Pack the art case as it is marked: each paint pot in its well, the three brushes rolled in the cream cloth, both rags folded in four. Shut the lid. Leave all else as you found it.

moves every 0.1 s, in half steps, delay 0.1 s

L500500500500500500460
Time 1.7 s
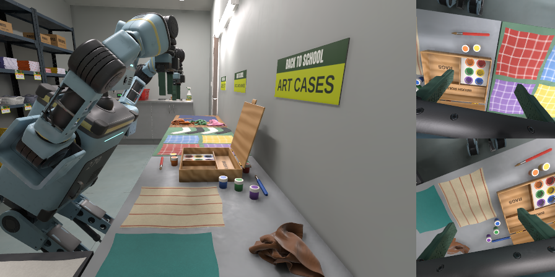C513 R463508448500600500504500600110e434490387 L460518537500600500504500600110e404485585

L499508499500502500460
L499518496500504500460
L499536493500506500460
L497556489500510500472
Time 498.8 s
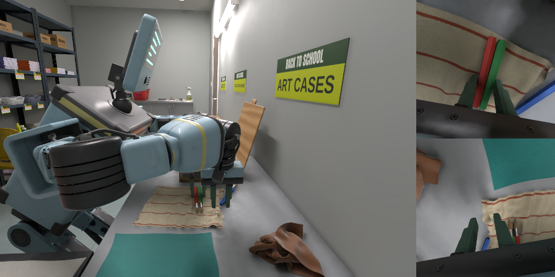C513 R509584389500599511400501493029e456532327 L493598429501600495600500508029e490544509

L500502500500500500497
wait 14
L500502500500500500497
hold
hold
hold
hold
hold
hold
hold
hold
hold
hold
hold
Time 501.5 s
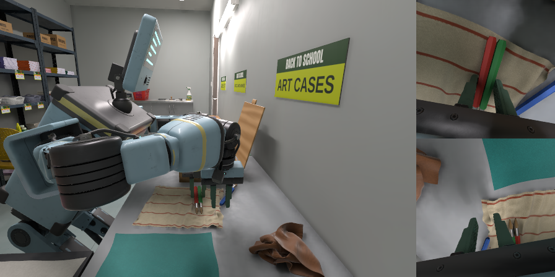C513 R509584389500599511400501493029e456532327 L493598429501600495600500508029e490544508

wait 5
L501502501500500500497
hold
hold
L501502499
hold
hold
L500502500
hold
hold
L500500500
L500498500
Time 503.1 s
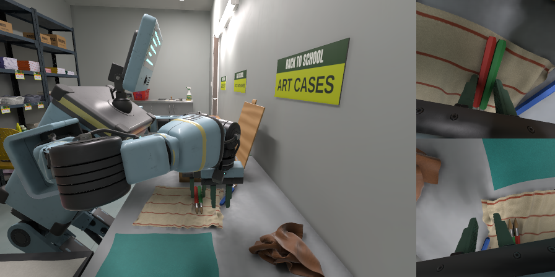C513 R509584389500599511400501493029e456532327 L493598429500600495600500508029e490544508

L500496497
L501496493500502500497
L500496489500506500497
L498498484500506500500
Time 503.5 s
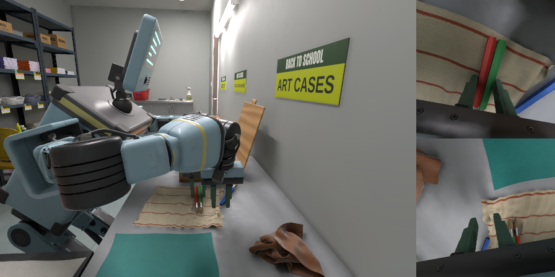C513 R509584389500599511400501493029e456532327 L493598428500600495600500507029e490544508

L497500483500506500500
L498502482500506500497
L500502486500506500500
L500502489500506500500
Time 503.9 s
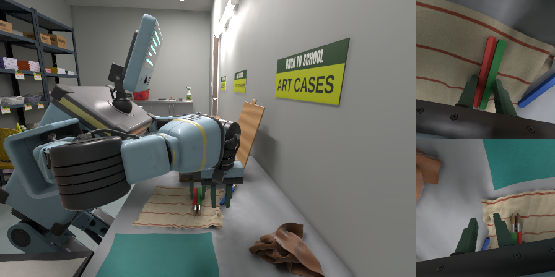C513 R509584389500599511400501493029e456532327 L492598424500600495600500502029e490544504

L500502494
L500504497
hold
hold
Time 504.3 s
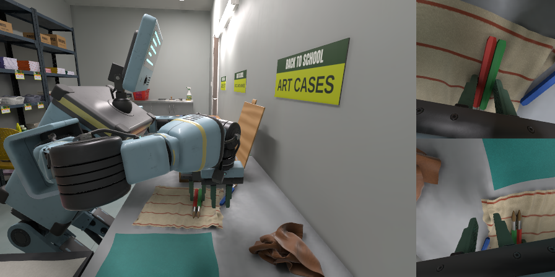C513 R509584389500599511400501493029e456532327 L492598423500600495600500500029e490544503

hold
hold
L501502501500500500508
hold
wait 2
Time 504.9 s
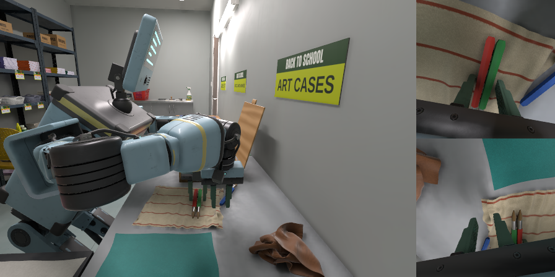C513 R509584389500599511400501493029e456532327 L493599423500600495600500500037e490545503

L499498499
L500494500
L500488500
L500482500
L500478500
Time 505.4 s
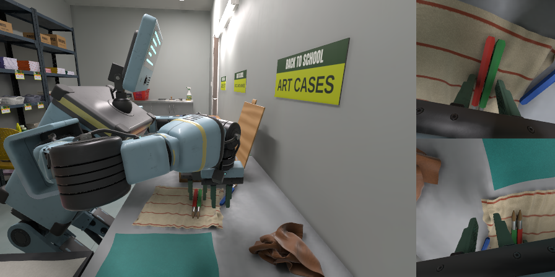C513 R509584389500599511400501493029e456532327 L493597423500600495600500500037e489544503

L501476501
L507478504500504500497
L523484508500510500500
L538490512500516500497
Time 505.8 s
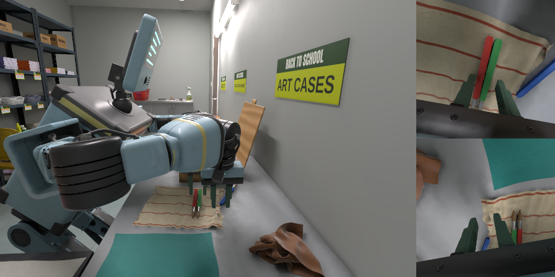C513 R509584389500599511400501493029e456532327 L493592423500600495600500499034e489542503

L551494516501520501500e500492508
L558496521503524500497
L562498522501526499500
R500500500 L561500521500524500497
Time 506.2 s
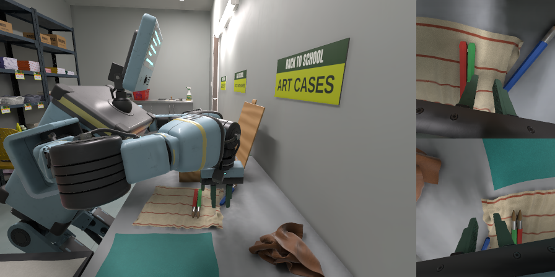C513 R509584389500599511400501493029e456531327 L504591427499600496599500484028e489540505

L561500521500524500500
L555500521501524499500
L541506515501518499500
L528514508500510500500
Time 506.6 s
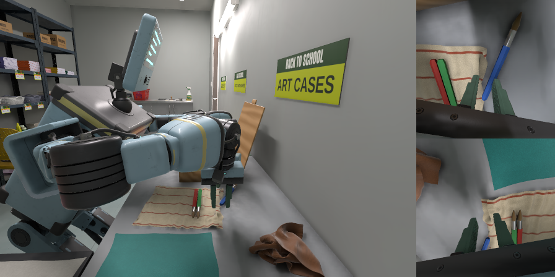C513 R509584389500599511400501493029e456531327 L517591432499600497594500466025e490541505

L516520504500506500500
L504522501
L500518500
L499512499
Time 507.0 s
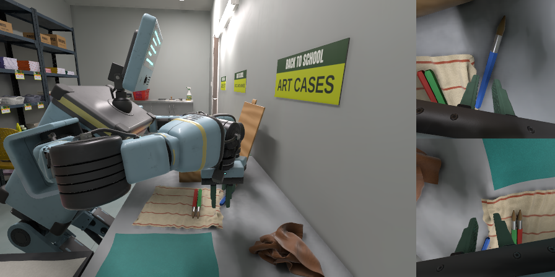C513 R509584389500599511400501493029e456531327 L521595433498600497592500460025e490544505

hold
hold
L500500500
L500502500
L500506500
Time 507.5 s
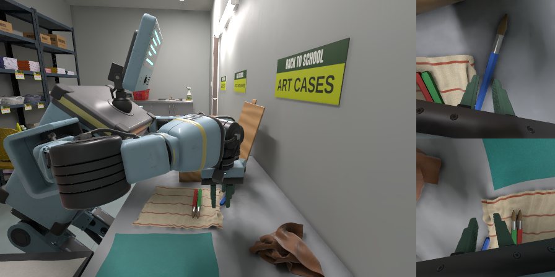C513 R509584389500599511400501493029e456531327 L521596433499600497592500460025e490545505

L500510500
L501512499e500500500
L501512499
L500508500
